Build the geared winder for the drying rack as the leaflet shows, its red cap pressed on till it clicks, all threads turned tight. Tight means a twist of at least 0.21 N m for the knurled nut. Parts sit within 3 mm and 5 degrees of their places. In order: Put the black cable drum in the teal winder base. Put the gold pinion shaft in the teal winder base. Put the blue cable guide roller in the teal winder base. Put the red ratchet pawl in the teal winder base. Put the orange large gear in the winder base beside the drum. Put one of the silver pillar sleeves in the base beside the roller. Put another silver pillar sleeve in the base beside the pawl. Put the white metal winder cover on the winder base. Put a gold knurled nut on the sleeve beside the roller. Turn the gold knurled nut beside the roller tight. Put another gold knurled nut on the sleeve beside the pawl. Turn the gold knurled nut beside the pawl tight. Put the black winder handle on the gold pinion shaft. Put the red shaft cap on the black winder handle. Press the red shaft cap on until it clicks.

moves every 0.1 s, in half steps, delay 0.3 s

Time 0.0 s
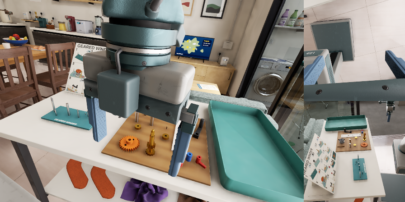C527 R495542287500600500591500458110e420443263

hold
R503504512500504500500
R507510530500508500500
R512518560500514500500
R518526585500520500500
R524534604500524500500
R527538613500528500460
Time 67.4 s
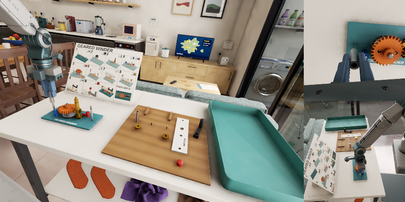C527 R395580392500600500600500494015e394462326

R500526500
R500540500
R500542500
R500538500
R500532500
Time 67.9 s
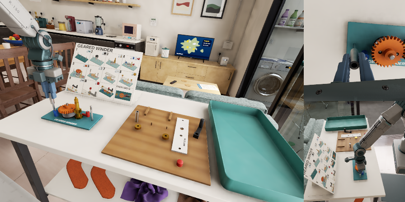C527 R395583392500600500600500493015e394463327

R500524500
R500518500
hold
hold
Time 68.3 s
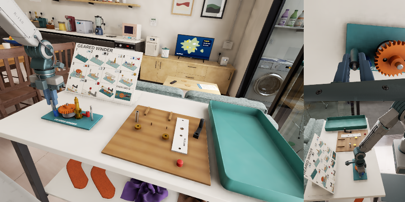C527 R395591391500600500600500494015e393467332

hold
R500500500500502500510
R500500500500502500507
hold
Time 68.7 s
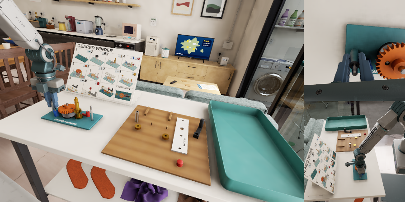C527 R395593391500600500600500494015e393468333

hold
R501488498
R501464498
R504440501
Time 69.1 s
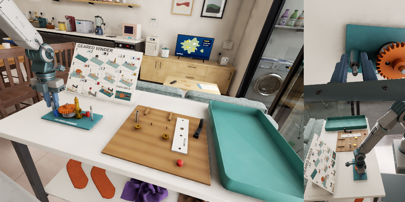C527 R395593391500600500600500493022e393468333

R509424502
R530426507
R563438513e527478481
R595456517
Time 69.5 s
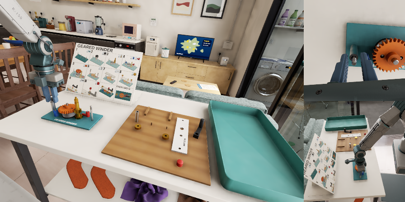C527 R395585392500600500600500493022e394465329

R614472519
R625484515500500500508
R628494510
R628500504
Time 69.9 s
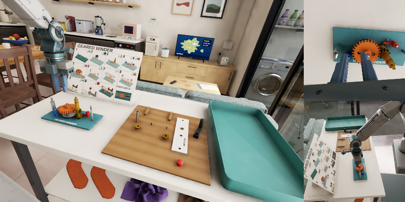C527 R410573395500600500600500493022e399460325

R627504499
R627510492
R627512489e553514520
R626516483e553516520
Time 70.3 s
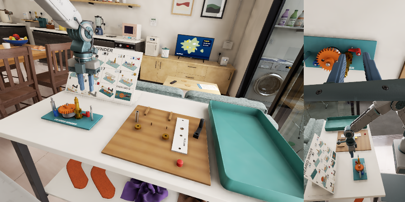C527 R436572397500600500600500493030e411461329

R623518478
R616520473
R605522472
R588522474
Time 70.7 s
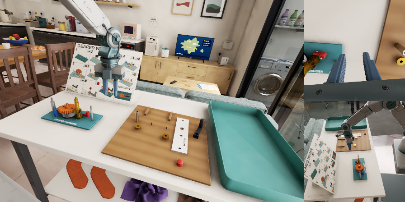C527 R462575394500600500600500493030e422464333

R571522476
R553522480
R535522487
R520518493
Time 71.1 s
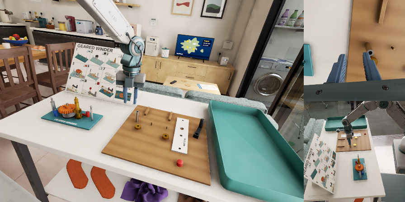C527 R483579389500600500600500493030e435467335

hold
hold
hold
hold
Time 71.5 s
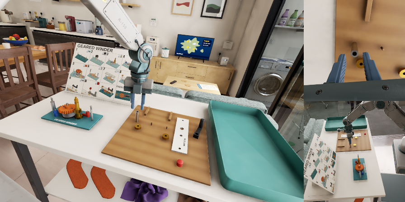C527 R489583386500600500600500493030e440470337

R500516500
R500532500
R500542500
R500540500
R497532500
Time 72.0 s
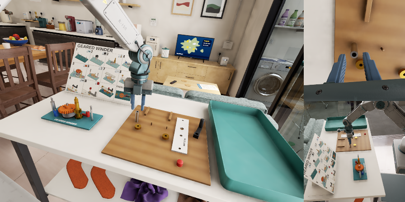C527 R489585386500600500600500493030e441471337

R500524500
R500512500
hold
hold
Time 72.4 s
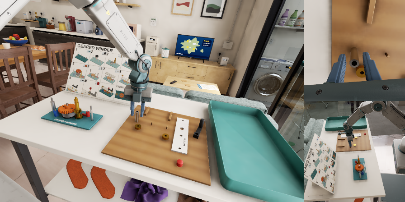C527 R489593386500600500600500493030e443474340

R500500500500500500478
hold
hold
hold
hold
